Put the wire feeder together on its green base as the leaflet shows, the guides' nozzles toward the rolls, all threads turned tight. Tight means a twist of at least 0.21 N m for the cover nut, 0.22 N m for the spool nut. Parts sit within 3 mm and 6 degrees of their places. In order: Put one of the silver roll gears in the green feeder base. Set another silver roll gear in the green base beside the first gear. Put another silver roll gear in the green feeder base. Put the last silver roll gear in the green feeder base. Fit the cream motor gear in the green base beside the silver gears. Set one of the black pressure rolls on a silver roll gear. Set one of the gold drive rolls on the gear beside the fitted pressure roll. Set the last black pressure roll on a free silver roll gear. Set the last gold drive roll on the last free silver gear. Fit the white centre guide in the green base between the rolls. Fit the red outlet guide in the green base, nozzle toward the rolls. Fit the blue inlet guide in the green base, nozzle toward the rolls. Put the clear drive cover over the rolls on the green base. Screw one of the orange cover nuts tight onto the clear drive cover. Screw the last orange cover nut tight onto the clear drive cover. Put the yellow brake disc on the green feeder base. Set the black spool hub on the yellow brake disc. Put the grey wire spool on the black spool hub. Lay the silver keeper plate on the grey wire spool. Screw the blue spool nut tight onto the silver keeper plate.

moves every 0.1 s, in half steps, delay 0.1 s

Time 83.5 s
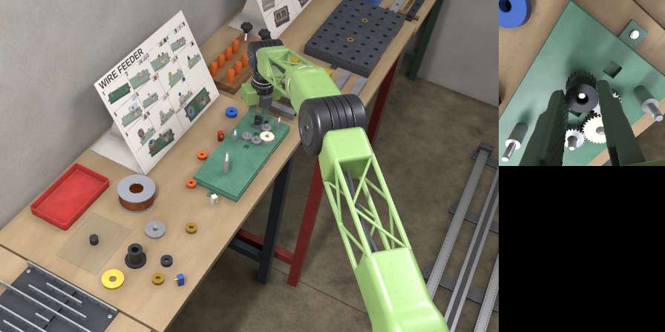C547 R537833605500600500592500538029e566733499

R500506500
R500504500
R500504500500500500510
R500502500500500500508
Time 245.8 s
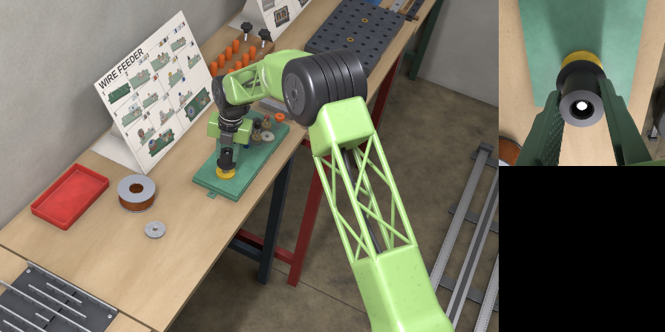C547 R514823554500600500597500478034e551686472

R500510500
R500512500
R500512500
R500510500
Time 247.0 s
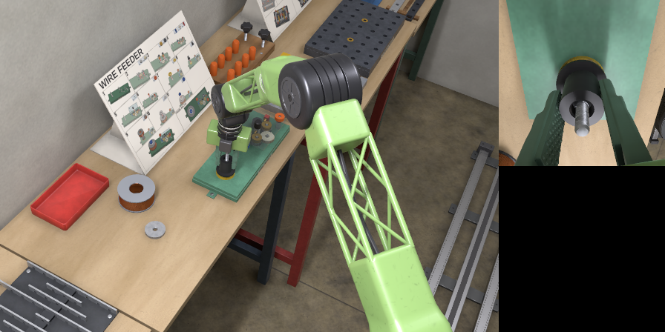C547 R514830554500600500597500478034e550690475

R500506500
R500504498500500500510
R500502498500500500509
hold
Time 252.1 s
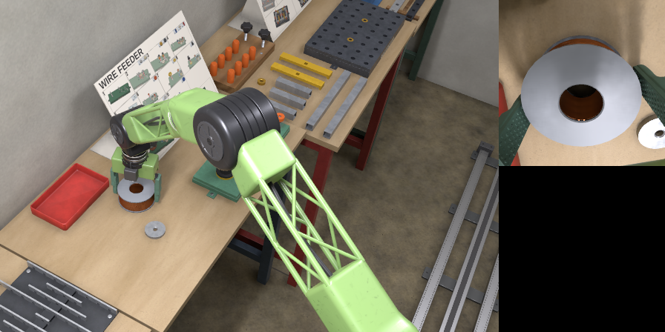C547 R455838531500600500598500481103e513703460

hold
hold
hold
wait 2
R504484502
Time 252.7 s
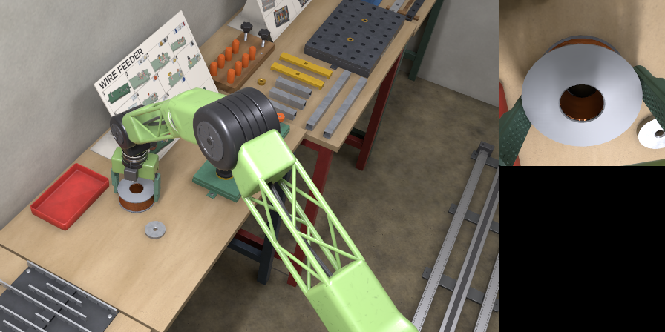C547 R455838531500600500598500481099e513703460

R512466505
R537444514
R564426522
R581426530
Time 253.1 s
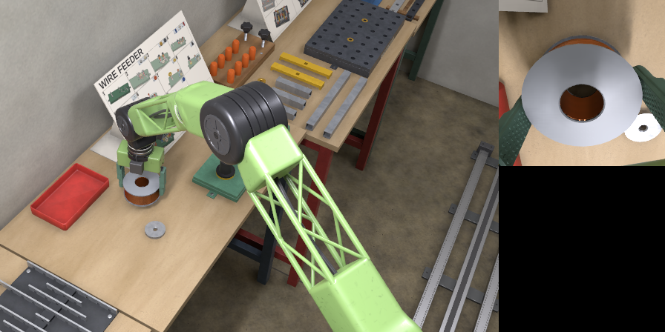C547 R460831533500600500598500481099e516699460

R589434533
R589442535
R591442533
R591440533
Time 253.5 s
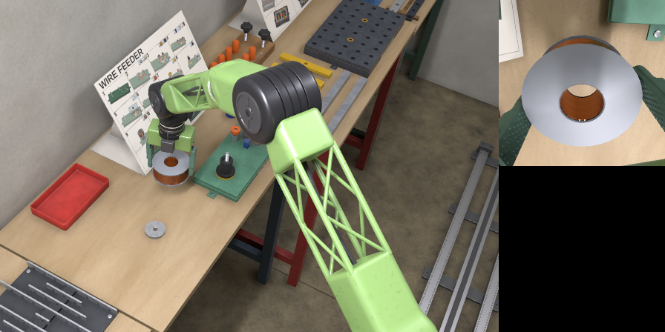C547 R480818541500600500598500481099e529688462

R591444533
R593450533
R595456533
R589466533
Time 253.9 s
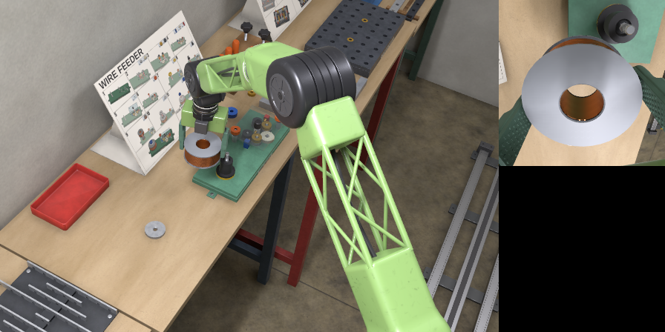C547 R500807548500600500598500481099e543679464

R576482527
R549518517
R523548508
R504554502
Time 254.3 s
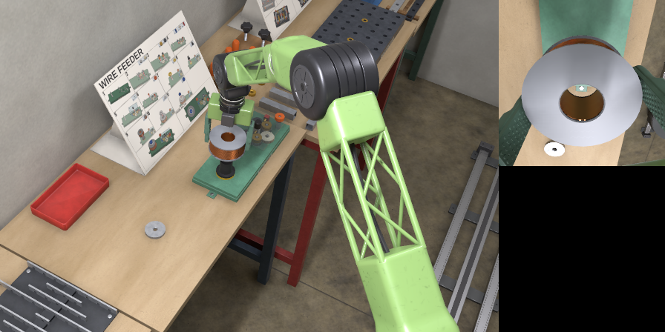C547 R514808554499600500598501481099e553677467

R500540500
R500514498
hold
hold
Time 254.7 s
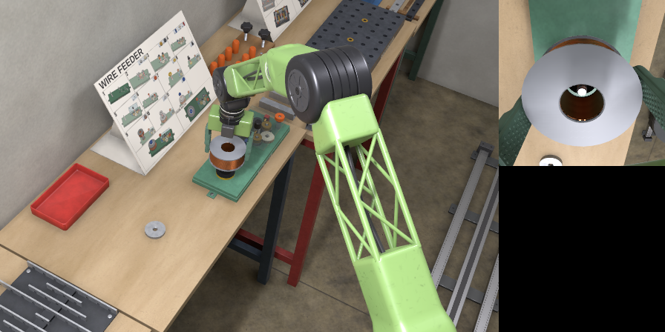C547 R514817554500600500598500481099e552683470

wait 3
R500496498
R500498498
R500500500
R500502500
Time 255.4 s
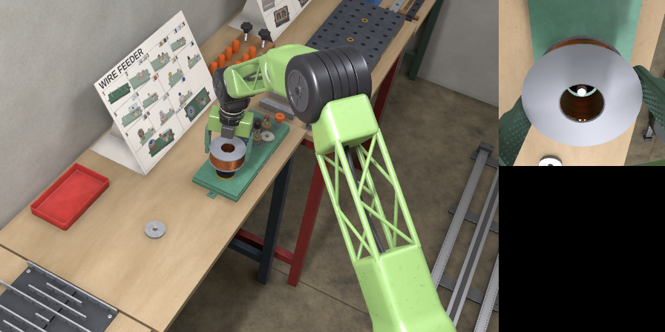C547 R514817554500600500598500481099e552683470

R500504500
R500504498
R500502500
R500502500
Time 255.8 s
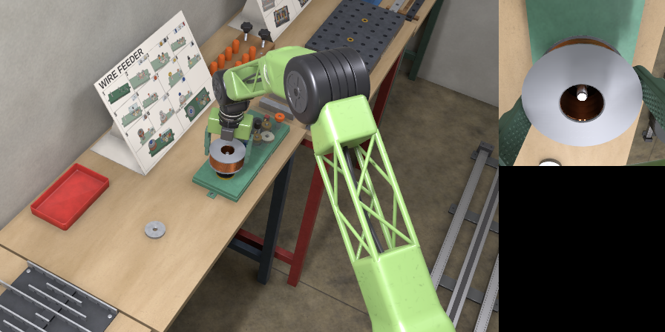C547 R514820554500600500598500481099e551684471

R500502500
R500502498
R500502500
R500504500
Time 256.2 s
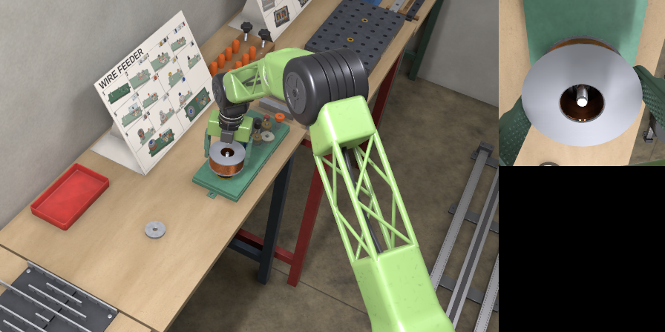C547 R514822554500600500598500481099e551685472

R500504500
R500504498
R500502498
R500504498
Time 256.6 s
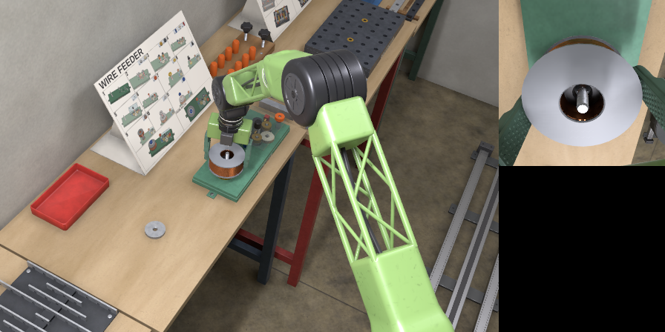C547 R514824554500600500598500481099e551687473

R500504500
R500504500
R500502500
R500502498
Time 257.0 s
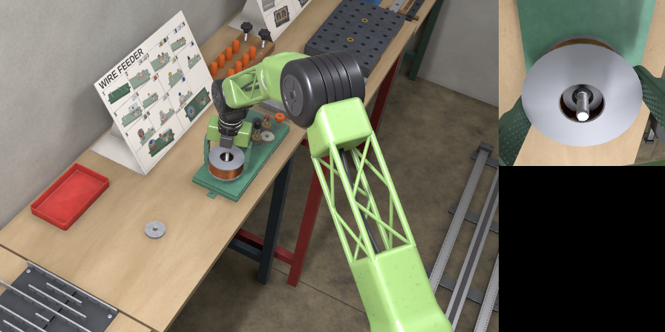C547 R514826554500600500598500481099e550688473

R500502500
R500500500
R502498500
R502502498500500500510
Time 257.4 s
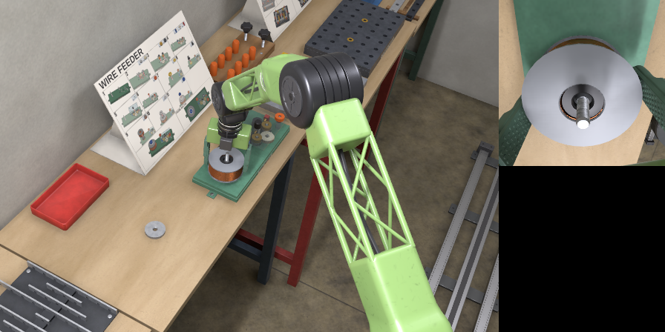C547 R514828554500600500598500481099e550689474

hold
hold
hold
R500484500
